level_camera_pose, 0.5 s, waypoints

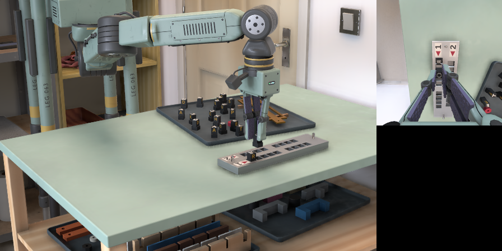R 147 451 1339, 0 100 0, -57 0 82, 12. Base. Camera 534, -1 31 95, 100 2 0
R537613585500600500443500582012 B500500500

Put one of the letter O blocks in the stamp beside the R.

R537620585500600500443500582009
